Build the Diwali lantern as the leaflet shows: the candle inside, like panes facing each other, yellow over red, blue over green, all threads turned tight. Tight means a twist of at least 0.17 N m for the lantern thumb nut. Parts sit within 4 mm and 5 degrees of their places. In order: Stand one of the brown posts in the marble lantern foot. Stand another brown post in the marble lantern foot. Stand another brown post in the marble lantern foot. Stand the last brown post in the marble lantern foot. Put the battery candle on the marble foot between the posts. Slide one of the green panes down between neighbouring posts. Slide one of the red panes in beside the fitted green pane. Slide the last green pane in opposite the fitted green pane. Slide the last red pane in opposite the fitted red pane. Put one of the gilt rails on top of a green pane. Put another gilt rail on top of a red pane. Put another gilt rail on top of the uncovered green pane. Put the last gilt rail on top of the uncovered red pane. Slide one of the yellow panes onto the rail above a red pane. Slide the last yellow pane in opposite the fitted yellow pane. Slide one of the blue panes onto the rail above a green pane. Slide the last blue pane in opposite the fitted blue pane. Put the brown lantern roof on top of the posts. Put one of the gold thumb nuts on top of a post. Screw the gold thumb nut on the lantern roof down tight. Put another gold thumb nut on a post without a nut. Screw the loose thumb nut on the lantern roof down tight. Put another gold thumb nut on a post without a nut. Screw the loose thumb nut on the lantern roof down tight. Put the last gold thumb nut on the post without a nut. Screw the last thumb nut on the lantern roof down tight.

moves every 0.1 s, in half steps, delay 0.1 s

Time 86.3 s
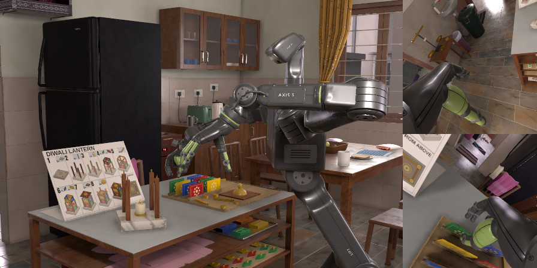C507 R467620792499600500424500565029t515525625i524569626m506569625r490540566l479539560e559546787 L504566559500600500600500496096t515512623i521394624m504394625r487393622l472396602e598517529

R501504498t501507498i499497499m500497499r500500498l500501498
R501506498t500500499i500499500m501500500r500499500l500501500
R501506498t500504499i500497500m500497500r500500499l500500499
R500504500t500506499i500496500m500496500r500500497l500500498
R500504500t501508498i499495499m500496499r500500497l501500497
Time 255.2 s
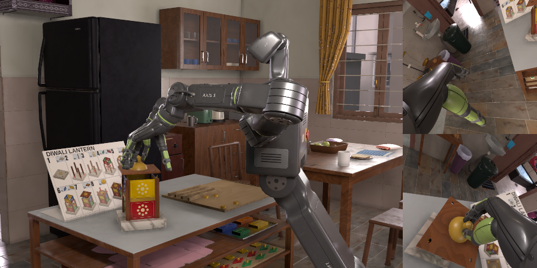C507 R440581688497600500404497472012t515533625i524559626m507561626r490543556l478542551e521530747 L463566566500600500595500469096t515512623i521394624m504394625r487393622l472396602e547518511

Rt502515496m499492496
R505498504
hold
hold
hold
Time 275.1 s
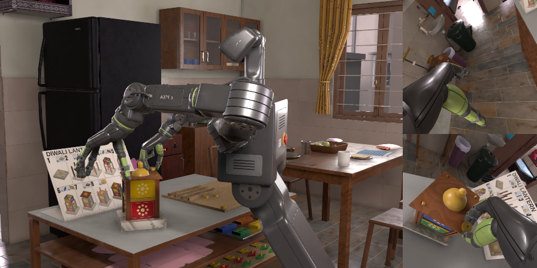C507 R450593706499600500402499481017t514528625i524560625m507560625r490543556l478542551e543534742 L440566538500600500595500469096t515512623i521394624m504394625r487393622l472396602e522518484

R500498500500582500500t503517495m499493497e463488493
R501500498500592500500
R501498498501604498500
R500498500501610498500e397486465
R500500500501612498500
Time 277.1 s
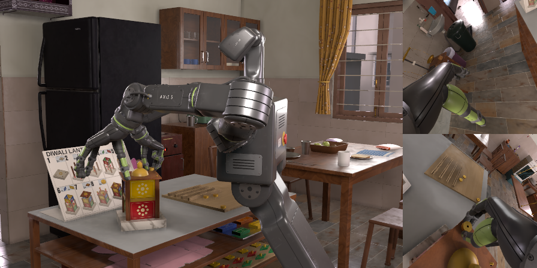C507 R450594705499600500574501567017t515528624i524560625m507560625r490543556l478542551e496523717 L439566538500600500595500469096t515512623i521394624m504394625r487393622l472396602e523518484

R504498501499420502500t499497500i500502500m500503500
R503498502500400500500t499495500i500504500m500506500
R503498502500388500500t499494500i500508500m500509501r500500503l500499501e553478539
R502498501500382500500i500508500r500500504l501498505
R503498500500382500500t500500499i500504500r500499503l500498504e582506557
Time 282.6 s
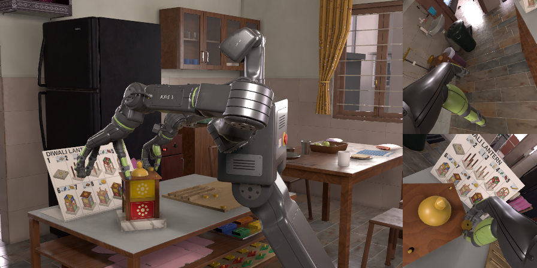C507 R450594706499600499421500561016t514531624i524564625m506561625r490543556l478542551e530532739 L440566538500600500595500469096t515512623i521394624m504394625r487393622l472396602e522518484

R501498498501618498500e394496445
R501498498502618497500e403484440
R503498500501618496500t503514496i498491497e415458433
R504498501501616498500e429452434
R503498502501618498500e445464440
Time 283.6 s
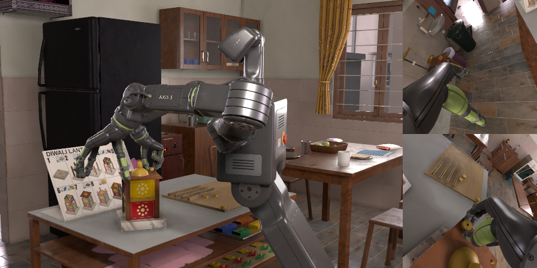C507 R450594705499600500576501564016t514531624i524564625m506561625r490543556l478542551e496521716 L439566538500600500595500469096t515512623i521394624m504394625r487393622l472396602e523518484

hold
R503498500500498500500m501496498
R503496500500490500500t502507498i499496499m500498499
R503496500500474500500t500499500i500501500m499500500
R503498502500446500500t499498500i500502500m499502500e514480508
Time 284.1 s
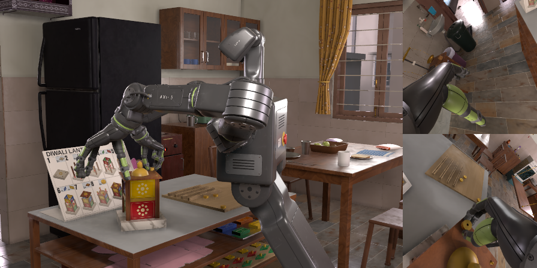C507 R450594705499600500574501567017t515531624i524564625m506561625r490543556l478542551e496521716 L439566538500600500595500469096t515512623i521394624m504394625r487393622l472396602e523518484

R503498502500420500500t499496500i500504500m500505500
R503498502500400500500t500494500i500506500m501508500r500498502l500499502
R503498502498388499500i500504500r500499504l500499503e555476537
R504498501498384499500i500501500r500498507l501498506e570496553
R504498501500382500500l500499504
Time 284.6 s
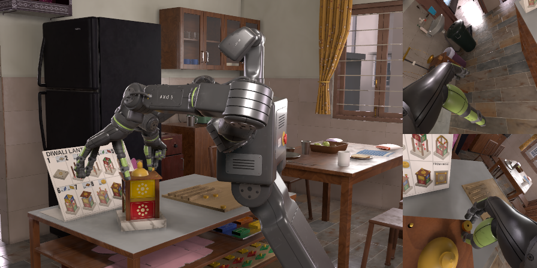C507 R450594705499600500506500600029t514525624i524570625m506568625r490542558l478541552e505515722 L439566538500600500595500469096t515512623i521394624m504394625r487393622l472396602e523518484

R502500501499382502500r500500504l500500503e600534567
R502500501499384502500r500500502l500500502
R503498502499390502500r500500502
R503496502499398502500
R500498503499410502500r500500502l501500501
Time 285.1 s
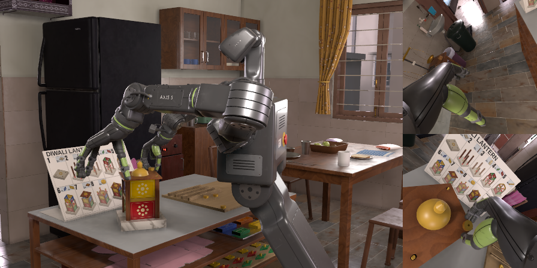C507 R450594706500600500414500551031t515524624i524569625m506570625r490541564l478540558e530523738 L440566538500600500595500469096t515512623i521394624m504394625r487393622l472396602e522518484

R500500503499426502500r500499501e540508509
R500500503498434499500r500499501
R498498503498438499500l500499501
R498498503499438502500e506522505
R500498503499438502500e501534506
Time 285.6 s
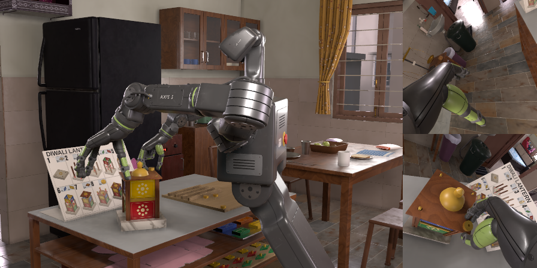C507 R450594706500600500402500482031t515524624i524569625m506570625r490540566l479540559e541525741 L440566538500600500595500469096t515512623i521394624m504394625r487393622l472396602e523518484

R503500502500438500500
R502498501500436500500
R500498500500426500500
R501498498500418500500
R501500498500410500500
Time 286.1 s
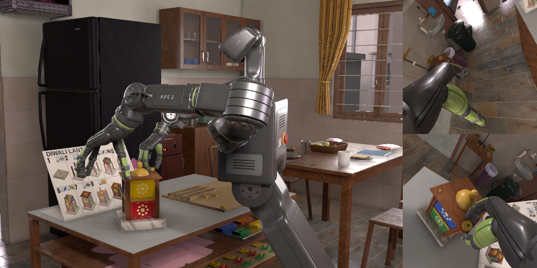C507 R450593706500600500430500429031t515524624i524569625m506570625r490540566l478539559e537532741 L440566538500600500595500469096t515512623i521394624m504394625r487393622l472396602e523518484

R500500500500396500500e417514475
R498498499500386500500
R500498497500382500500e395506451
R501500498500382500500
R503498500501382498500e409498439
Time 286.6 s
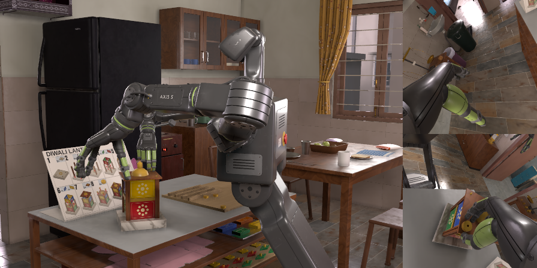C507 R449594706499600500520500402031t515524624i524569625m506570625r490540566l478539559e514536733 L439566538500600500595500469096t515512623i521394624m504394625r487393622l472396602e523518484

R503496500503400500500
R502496501503444500500
hold
hold
hold
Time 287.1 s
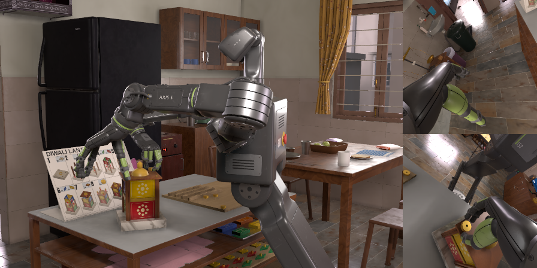C507 R449594705499600499577500437031t515524624i524569625m506570625r490540566l478539559e501536723 L439566538500600500595500469096t515512623i521394624m504394625r487393622l472396602e523518484

hold
R502498501500506500500t500503500i500497500m500497500
R503498502500514500500t500504500i500495500m500496500
R503498502500522500500t500504500m500496500
R503500502502532501500t500504500i500495500m500496500e517498515
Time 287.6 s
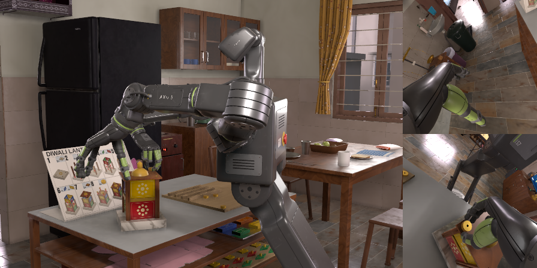C507 R450594705500600500574500433026t515526624i524567625m506567625r490540566l478539559e501536724 L439566538500600500595500469096t515512623i521394624m504394625r487393622l472396602e523518484

R503500502502558501500t500504500i500495500m500496500
R503498502499582502500m500496500e557494541
R503498502499600502500t501502500i499499500m500499500
R503498502499612502500t502508498i499498499m500497499r500501498l501501499
R503498502499616502500t503514496i498495498m500494497r500500497l501500497e605492546
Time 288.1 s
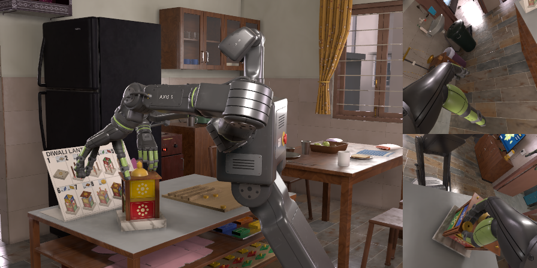C507 R449594706500600501522501403019t514529624i524562626m506564626r490540566l478539559e513535733 L439566538500600500595500469096t515512623i521394624m504394625r487393622l472396602e523518484

R503498502499614502500t503515496i499494498m500493497
R503498500499602502500t502515496i499492498m500492497r500500497l501500497
R503496500499590502500r500500497e564480514
R501496498500580503500l501500498
R501498498500572503500r500500497l500500498e535472503
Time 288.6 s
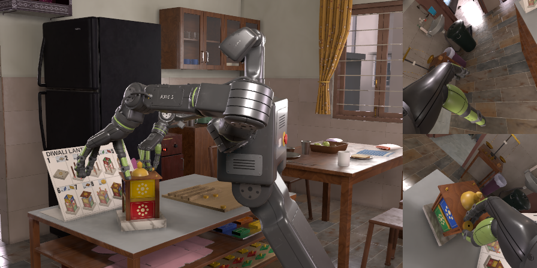C507 R450594706500600500431500428016t515531624i524561625m506563625r490540562l479539556e536532741 L440566538500600500595500469096t515512623i521394624m504394625r487393622l472396602e523518484

R503498500499566502500
R503498500500564500500r500501497l500500498e510492500
R504498498500566500500e506512502
R503498500500570500500e496524502
R500498503500572500500r499501498l500501499
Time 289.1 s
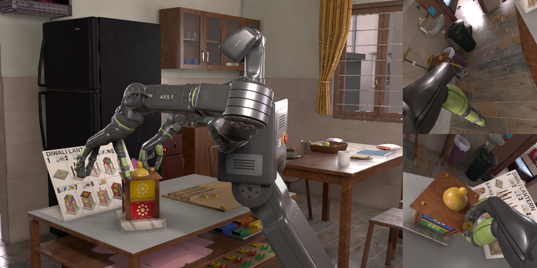C507 R450594706499600500402499482016t514531624i524561625m506563625r490540558l479539553e542529742 L440566538500600500595500469096t515512623i521394624m504394625r487393622l472396602e522518484

R499498502500576500500
R500498500500588500500
R501498498500598500500
R501498498500608500500r500502499l500501499e405486468
R501498498500614500500
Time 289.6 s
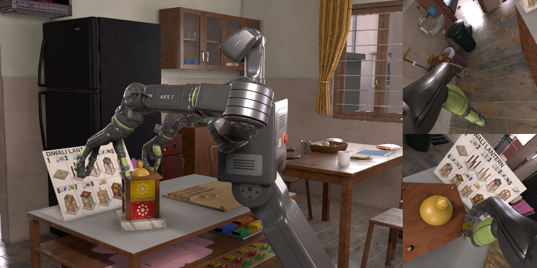C507 R450594706499600499417500556016t514531624i524561625m506563625r490541557l479540552e531530739 L440566538500600500595500469096t515512623i521394624m504394625r487393622l472396602e522518484

R500498500501616498500
R501498498501616498500e404498445
R501500498501616498500e414470438
R503498500501618498500e427462437
R504498501500618497500e439464438
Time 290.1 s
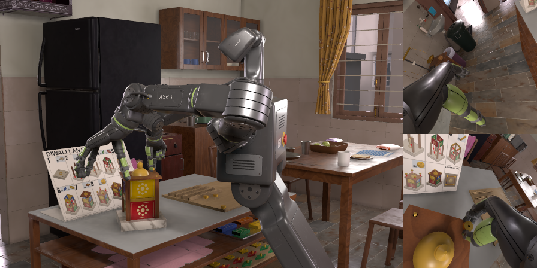C507 R450594706498600500510501599016t514531624i524561625m506563625r490543556l478541551e506527726 L439566538500600500595500469096t515512623i521394624m504394625r487393622l472396602e522518484

R502498501498612499500e453476449
R502496501500572500500
R503496502500526500500
R504498501t504514496m499491497l500501500
hold
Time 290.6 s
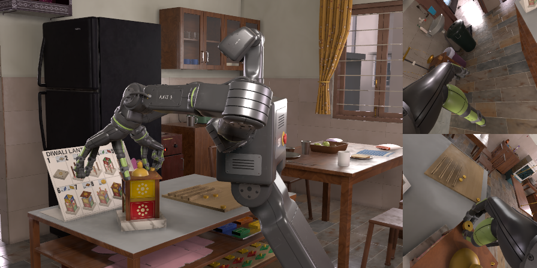C507 R450594705499600500576500564016t514531624i524561625m506563625r490543556l478541551e496522716 L439566538500600500595500469096t515512623i521394624m504394625r487393622l472396602e523518484

Rt503512497i498494498m500493497
R502498501500490500500t500505499i499498499m501498499
R502498501500476500500t498499500i500501500m501502500l500499500
R502498501500450500500t498497500i501503500m500504500
R503498502500422500500t498495500i500504500m500505500e525476516
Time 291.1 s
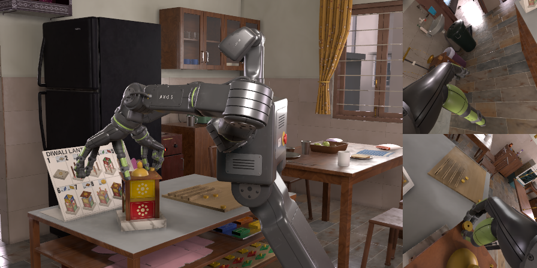C507 R450594705499600500571501571018t516530624i524562626m506563625r490543556l478542551e496522717 L439566538500600500595500469096t515512623i521394624m504394625r487393622l472396602e523518484

R505498504499400502500t499494500i500508500m500507500r500499502l501499503
R504498501499388502500t500495500i499506500m500504500r500498506e555474537
R504498501500384500500t501498500r500498504l501498506
R502498501500382500500r500497504l500500504e581510559
R502498501500384500500r500498504l500500502
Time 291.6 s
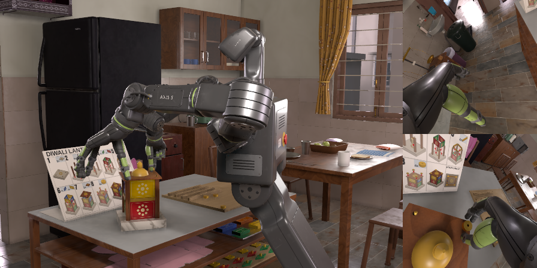C507 R450594705499600500486500599032t514523624i524570626m506570625r490541560l478540554e509516725 L440566538500600500595500469096t515512623i521394624m504394625r487393622l472396602e523518484

R503498502500388500500l501500502e603544562
R503498502499394502500l501500502
R502500504499398502500r500501502
R500498503499408502500l500500501
R500498503499422502500e549506511
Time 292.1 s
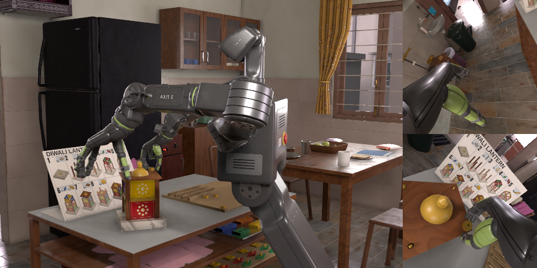C507 R450594706500600500407499538032t515524624i524570626m506570625r490539565l479540558e534525739 L440566538500600500595500469096t515512623i521394624m504394625r487393622l472396602e522518484

R500500503498432499500l500499501
R500498503498434499500r500500501
R499498502499436502500e511520505
R498498503499436502500e501532506
R500500503500436500500
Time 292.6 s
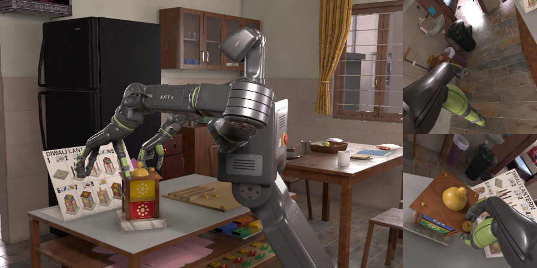C507 R450594706499600500404499472032t515524624i524570626m506570625r490540566l478539559e541527741 L440566538500600500595500469096t515512623i521394624m504394625r487393622l472396602e523518484

R502498501500434500500
R501498498500426500500
R501498498500418500500
R500500500500410500500
R500500500500396500500e417514475
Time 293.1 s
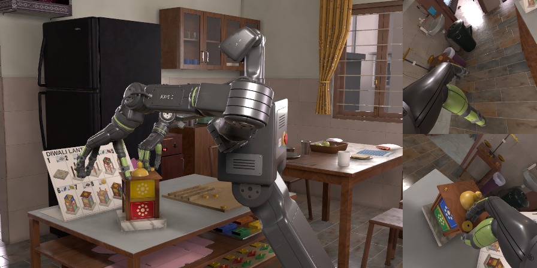C507 R450594706500600500442500419032t515524624i524570626m506570625r490540566l478539560e534534741 L440566538500600500595500469096t515512623i521394624m504394625r487393622l472396602e523518484

R501498498500386500500
R501498498500382500500e396506452
R501500498500382500500
R501498498503382500500e410496440
R503498500503400500500
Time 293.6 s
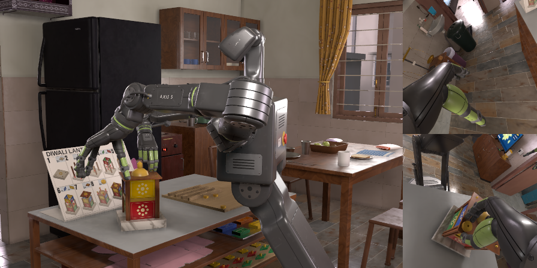C507 R449594706499600499541500409032t515524624i524570626m506570625r490540566l478539560e510537730 L439566538500600500595500469096t515512623i521394624m504394625r487393622l472396602e523518484

R502496501501444498500
hold
R504500505503498500500
hold
hold
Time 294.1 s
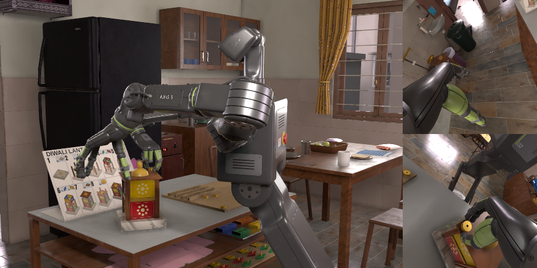C507 R450594705499600499577500437032t515524624i524570626m506570625r490540566l478539560e501537724 L439566538500600500595500469096t515512623i521394624m504394625r487393622l472396602e523518484

R502498501500506500500t500505500i500495500m500495500
R503498502500514500500
R503498502502524501500t500505500i500494500m500495500
R503498502502534501500t500505500i500494500m500495500e518498516
R503498502499556502500t500504500m500495500
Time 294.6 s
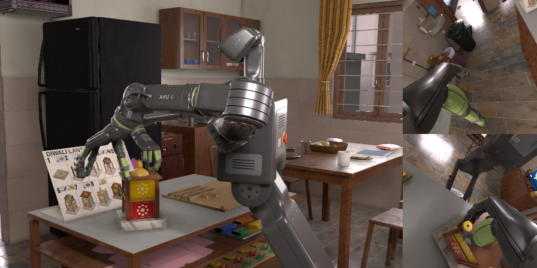C507 R449594706499600500571501429022t515528624i524565626m506565625r490540566l478539560e502537725 L439566538500600500595500469096t515512623i521394624m504394625r487393622l472396602e523518484

R503498502499582502500t500501500i500499500m500499500e557498541
R503500502500602500500t501507498i499497499m500498499r500501499l501500499
R503498502499612502500t503513496i499494498m500496498r500500497l501500497e594496551
R505498504499616502500t503516495i499492497m500494497
R503498502499614502500t504514495r500500497e600486535
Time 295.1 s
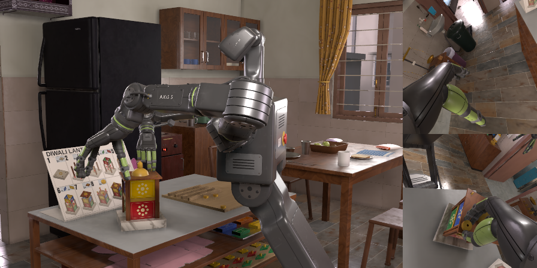C507 R449594706500600501500501400017t514531624i524563626m506563625r490540565l479539559e519536736 L439566538500600500595500469096t515512623i521394624m504394625r487393622l472396602e523518484

R503498500499602502500t504515496i498490497m500492497r500500497l501500497
R503498500500588503500r500500497e564480514
R503498500500580503500m499493498r500500497
R501498498500572503500t503516495r500500497l500500498e535472503
R501498498499568502500
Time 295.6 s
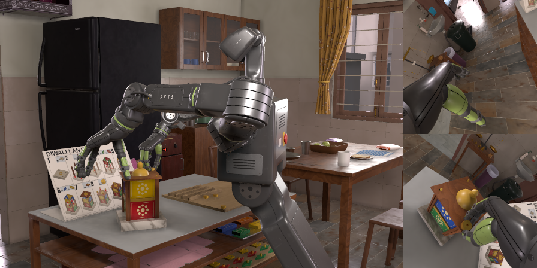C507 R450594707499600500421500438016t515531624i524563625m507561625r490540561l479539554e539532741 L440566538500600500595500469096t515512623i521394624m504394625r487393622l472396602e523518484

R503498500500566500500e516494502
R503498500500566500500t503511497i499492498m500497498r500501498l500501498e509518504
R503498500500572500500t503512497i499491498m500496498e498524503
R500498500500576500500t503514496i499490497m500495498
R500498500500580500500t503516495m500494497r499501499l500501499
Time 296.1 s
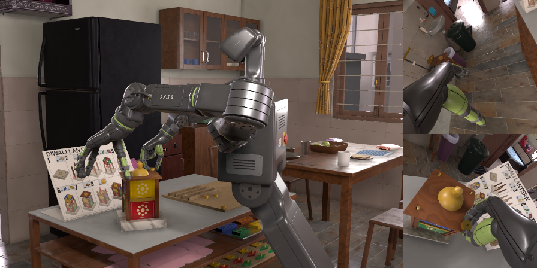C507 R450594706499600500400499497016t515531624i524563626m506562625r491540557l479540552e542532742 L440566538500600500595500469096t515512623i521394624m504394625r487393622l472396602e522518484

R500498500500590500500t504516495i498490497m500494498
R500498500500600500500r499502499l500501500
R500498500500610500500l500501500e402490468
R500498500501616498500
R498498499501618498500e393492447
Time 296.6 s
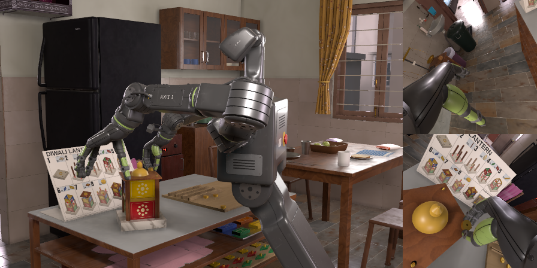C507 R450594706498600499434500575016t515531624i525563626m506561625r490542556l478541551e525531738 L440566538500600500595500469096t515512623i521394624m504394625r487393622l472396602e522518484

R501500498501616498500e405486444
R504500498500616497500e415466436
R503500500500618497500e428452433
R503498502500618497500e440460437
R503498502500608497500e457484454
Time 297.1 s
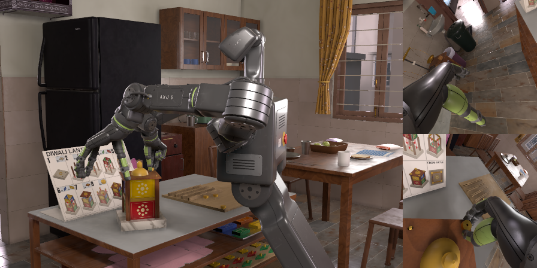C507 R450594706498600500536501593015t515531624i525563626m506561625r490542556l478542551e502524723 L439566538500600500595500469096t515512623i521394624m504394625r487393622l472396602e522518484

R502498501500564500500
R502498501500522500500i497489496m500495498
Rt504513496i498490496m500496498r500501499
Rt504511497i498491497m500498499
hold
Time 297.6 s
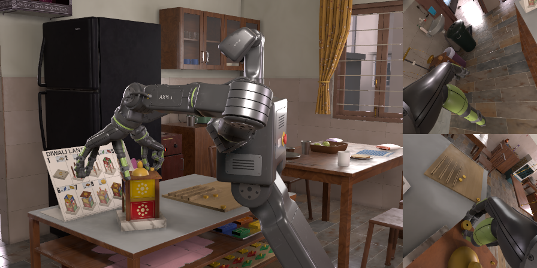C507 R450594706499600500577500564016t515531624i524563626m506561625r490542556l478542551e496523717 L439566538500600500595500469096t515512623i521394624m504394625r487393622l472396602e523518484

Rt503511497
R502498501500498500500t502508498i499494498m500498499
R503498502500488500500t500502500i500498500m500499500
R503498502500472500500t500499500i500501500m500501500
R504498501498444499500t500497500i500503500m500504500e516480509
